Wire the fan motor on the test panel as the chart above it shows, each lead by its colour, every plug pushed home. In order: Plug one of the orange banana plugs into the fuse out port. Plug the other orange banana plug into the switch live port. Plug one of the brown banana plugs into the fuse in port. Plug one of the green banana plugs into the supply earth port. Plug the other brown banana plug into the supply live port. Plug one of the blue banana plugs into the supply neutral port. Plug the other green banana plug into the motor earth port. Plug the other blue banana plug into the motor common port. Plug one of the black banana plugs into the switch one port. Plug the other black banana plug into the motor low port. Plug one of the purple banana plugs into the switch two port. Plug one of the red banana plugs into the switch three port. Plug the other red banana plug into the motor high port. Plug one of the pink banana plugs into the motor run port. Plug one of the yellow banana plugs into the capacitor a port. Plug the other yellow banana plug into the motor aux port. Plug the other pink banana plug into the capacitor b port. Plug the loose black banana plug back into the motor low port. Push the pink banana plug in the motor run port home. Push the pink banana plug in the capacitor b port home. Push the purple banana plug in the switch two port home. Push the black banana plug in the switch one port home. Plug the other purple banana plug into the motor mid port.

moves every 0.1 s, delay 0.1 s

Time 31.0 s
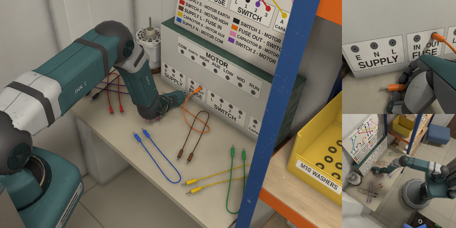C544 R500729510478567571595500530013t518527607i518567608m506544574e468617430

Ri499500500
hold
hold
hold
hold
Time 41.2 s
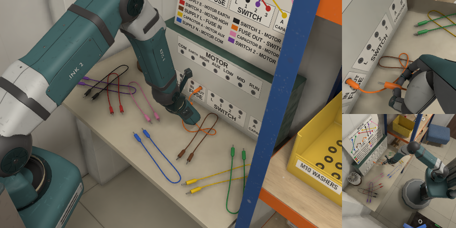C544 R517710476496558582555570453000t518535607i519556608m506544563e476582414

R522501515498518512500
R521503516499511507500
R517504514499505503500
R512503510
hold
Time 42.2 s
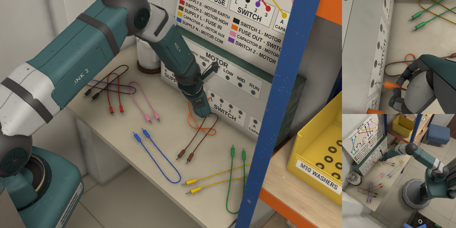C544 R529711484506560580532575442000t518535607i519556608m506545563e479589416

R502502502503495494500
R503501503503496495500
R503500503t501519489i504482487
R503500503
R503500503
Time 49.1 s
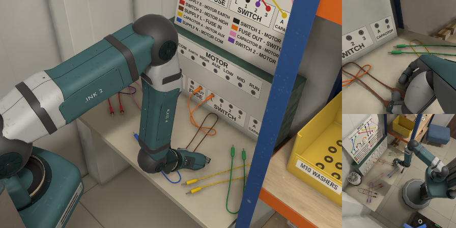C544 R520727440502566575595521479012t517528606i517566608m506543574e493601407

R511502498500501498500
R512502498499498493500
R510503498498495489500
R508504499497494487500m500501501
R507504500497495488500
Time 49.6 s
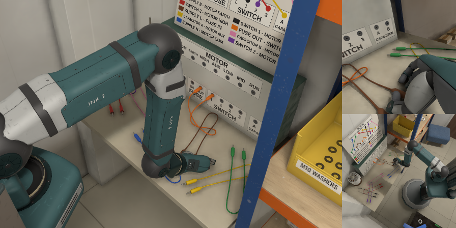C544 R525729439507567574598510482012t517527606i517566608m506543574e495606405

R504502500499497492500
hold
R500501500500500499500
hold
hold
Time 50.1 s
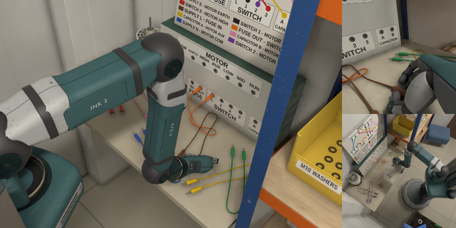C544 R526729439510567574599500486012t517527606i518566608m506544575e496609405

hold
hold
Rt500505500i500495500
hold
hold
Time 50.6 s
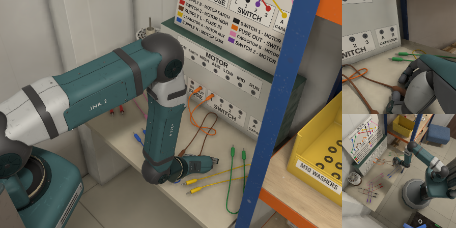C544 R526729439511567574599500486010t518529606i518564608m506544575e496609405

R499500501t500498500i501495500
Ri501495500
Ri501495500
R500500500500500500500i500495500
Rt500499500i500495500
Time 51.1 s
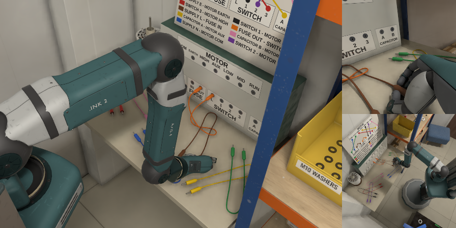C544 R526729439510567574599500486007t518529606i519557608m506544575e496609405

Ri500495500
Rt500502500i500499499m500500499
Rt500505499i500499498m500500497
Ri500498498
Rt500505498i501496498m500500497
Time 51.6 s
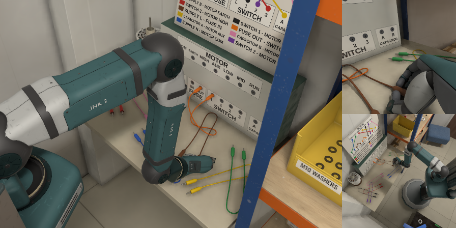C544 R526729439510567573599500486004t518530606i519555608m506544573e496608405

Rt500503498m500500497
R500500501498499500500m500500497
R500500501491495501500m500500497
R500500501484491502500
R500500501480488502500t499502499i501495497m500500497
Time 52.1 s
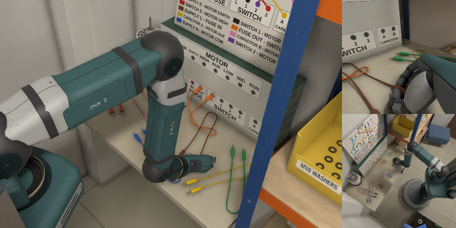C544 R526730439507573568600500491003t519532606i519555608m506545569e495604404

R500499500478485501500
R500499500478483500500t499501500m500500497
R501500501479482498500t499500500i500496499
R501500501481480497500m500499499
R500500501482480496500i500496498
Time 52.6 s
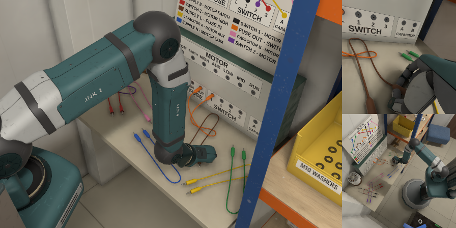C544 R526730438493593536598500519003t518532606i519554608m506545565e493594404

R500500501483479495500m500499501
R500500501484478494500
R500500501485477492500i500497499
R500500501486477491500
R500500501487477491500
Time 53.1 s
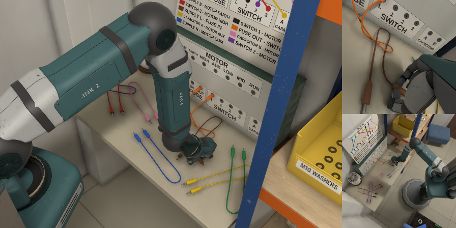C544 R526730437497600505583500555003t518531606i519554608m506544566e492591404

R500500501487477490500t500502499
R500500501488477488500t500502498i501496498m500500499
R500500501489477487500t500503498m500501498
R500501501490478486500i501495497
R499501500491479484500t500504498m500501498
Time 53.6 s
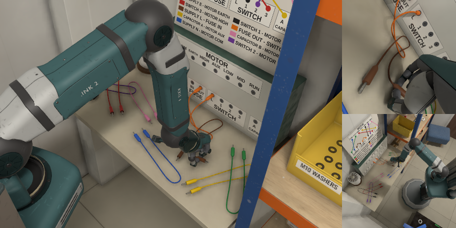C544 R527730436523596486551500586002t518532606i519554607m506545565e490591406

R499501500492479483500t499503498
R499501500492480482500
R499501500494483482500m500500499
R499501500496487485500
R500501499498493492500
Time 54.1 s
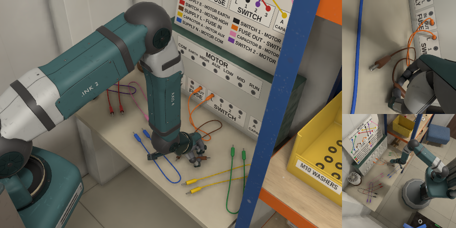C544 R528729437553584488522500597002t518533606i519555607m506545563e490595408

R500501499499498497500
hold
hold
hold
hold
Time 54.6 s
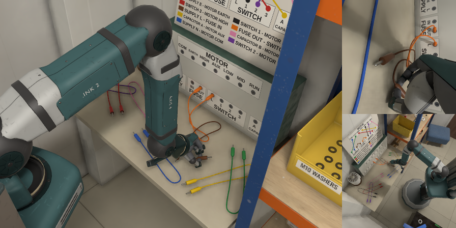C544 R528729437558581489518501598002t518533606i519555607m506545563e490596409

Rt500501499i501497499
Rt501500500i500499500
Rt500498501i500502500
Rt499496501i499504500
Rt499495501i499504500
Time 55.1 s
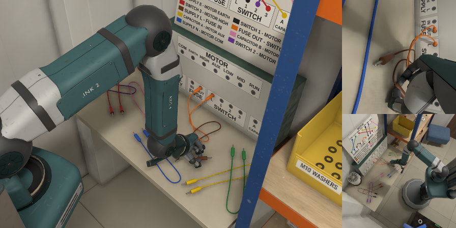C544 R528729436558581489518501598004t518532606i519556608m506545563e490596408

Rt500496501
Rt501497500i500503500
Rt501498499
R501500500
R501498500501501500500
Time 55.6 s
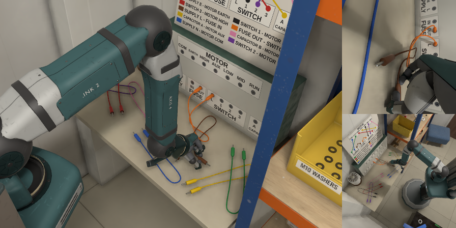C544 R528729436557581489519501598010t518527606i518560607m506545563e490596408

Rt500502500i499501501
R501498500t500504500i499503500m500499504
R501500500m500499506
R500503500t500502500i500502500m500500506
R500504500m500499505
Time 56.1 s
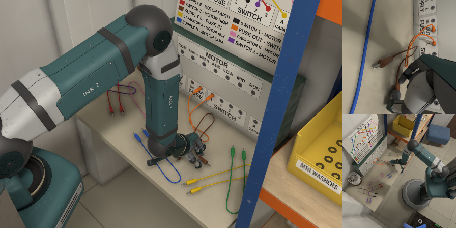C544 R528729436557581489519500598008t518531606i518563607m506544567e490596408

Rm500499504
hold
Rt500499501
Ri500500501
Rt500504501i500496501m500500503
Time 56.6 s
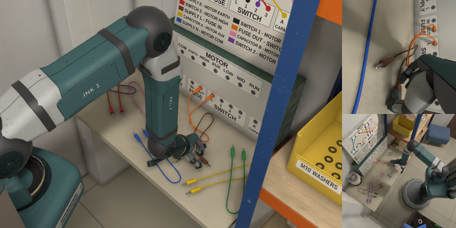C544 R528729437557581489519500598007t518531606i518563607m506543572e490596408

hold
Ri500495500
Rt500503500i501495500
Ri500499500
Rt500499499i500499499m500501500
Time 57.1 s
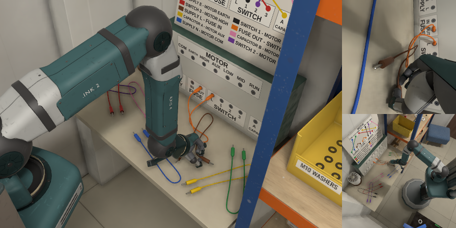C544 R528729437557581489519499598001t517535607i518559608m506543574e490596408

Rt501503497i501495497m500500498
Rt501506496i501492496m500500497
R499499499t501508496m500500497
R499495499t501509496i502491496m500500497
R500490500499499499500t501508497i502492497m500500497
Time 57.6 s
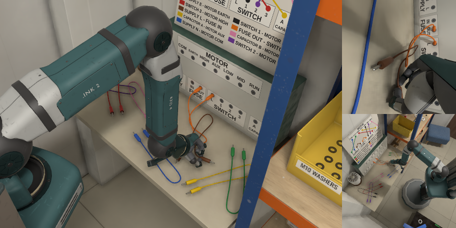C544 R528729436557581489519500598001t518534606i518558607m506543571e490595408

R500488500t501505498i501495498m500500497
R500488500500500500500t500504498i500496498m500500497
R500488500m500500497
R500491500m500500497
R500495500m500500497
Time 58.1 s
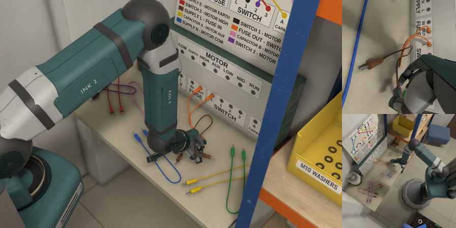C544 R528722437558581489519500598001t518534606i519557608m507543566e488590407

hold
Rm500501498
hold
R498499497
R494496494
R488496488500499499500
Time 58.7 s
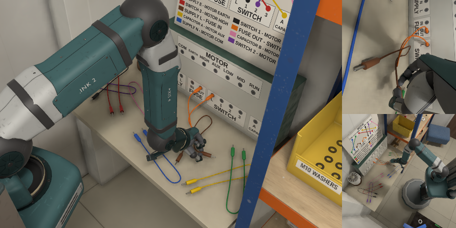C544 R528722436558581489519500598002t518534606i518557608m507544563e488589407

R481498482500499498500
R480505480
R486514485500500499500
R493519492i501495498m500501499
R497517497
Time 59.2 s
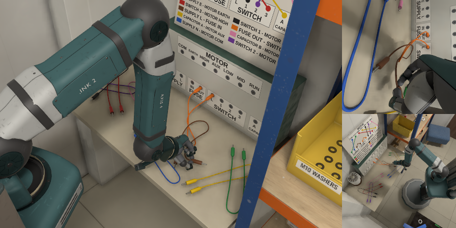C544 R520724428560580489518500598001t518534606i518557608m507544563e490593407

R499511499
hold
hold
hold
Rt500503499i500498499
Rt500501500i500499500
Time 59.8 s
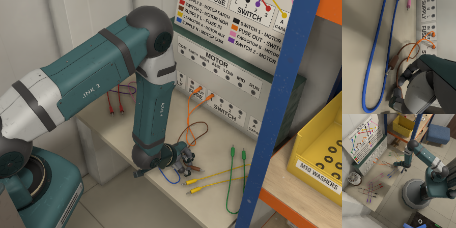C544 R519728428560580489518500598002t518534606i519557608m507545563e490596408

Rt500498500i500502500
Rt500495502i500505500
Rt500492500i499509500m500499503
Rt500495501m500499506
Rt500498499
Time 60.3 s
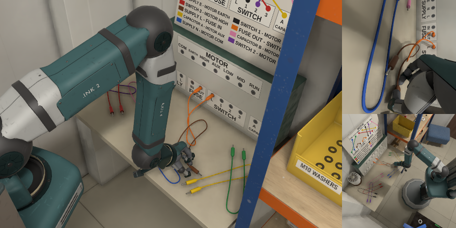C544 R519728428560580489518500598011t517528607i518564608m507545564e490596408

Rm500500506
Rm500500506
Rm500499505
hold
hold
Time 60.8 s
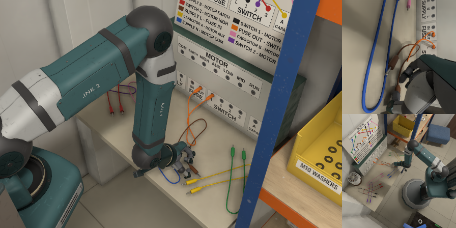C544 R519728428560580489518500598012t518528606i518566608m507543574e490596408

R500493500t500501500i500499499
R501484499500501501500
R502477494502506506500
R504475489504513512500
R506481486506517515500
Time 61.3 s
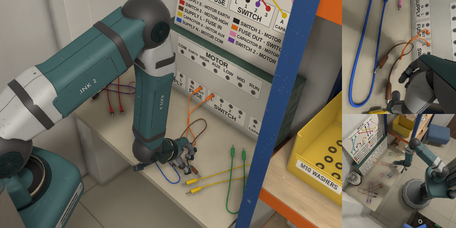C544 R520720425552585486527499596011t518529606i518565607m507543574e489586404

R506490485506519515500
R506496487505516513500
R504497490503512510500
hold
R501499498500502502500
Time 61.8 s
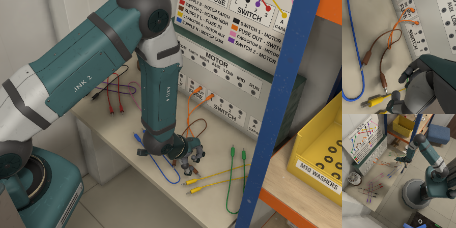C544 R521718420530594483549500587011t518529606i518565607m507543574e489579398

hold
hold
R500505506501500500500t500499500i500501500
R500511512502500501500
R500518515502500502500
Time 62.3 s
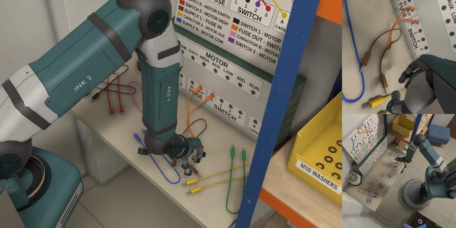C544 R521721423528594484550500587012t518528606i518566607m507543574e489581400

R500521513
R499519508501500501500
R499514503
R499507501
hold
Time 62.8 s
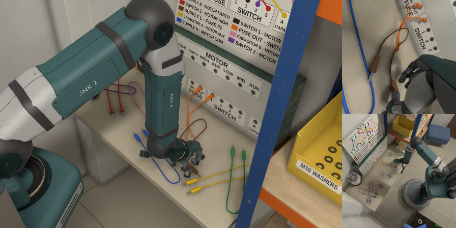C544 R521728426527595485550500587012t518528606i518566607m507543574e491589403

hold
R500500500
hold
R500501500
R499503501500500501500
R499503501
R500503500
R500503500
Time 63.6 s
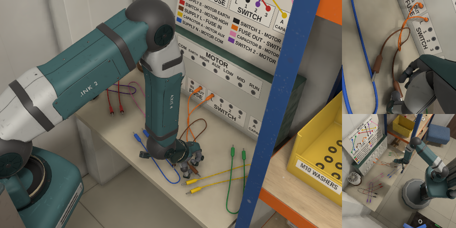C544 R521729426527595485550500587012t518528606i518566607m507543574e491590404

R500503500
R500503500
R500503500
R500504500
R500500500i500501501
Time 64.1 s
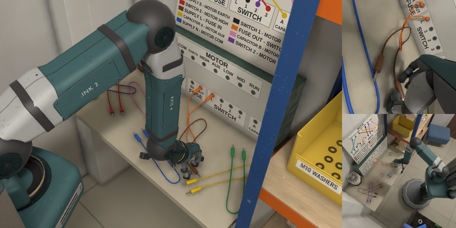C544 R521730426527595485550500587012t517528606i518566607m507543574e491591404

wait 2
Ri499501501
hold
Ri499501502
R500501499
R500502498
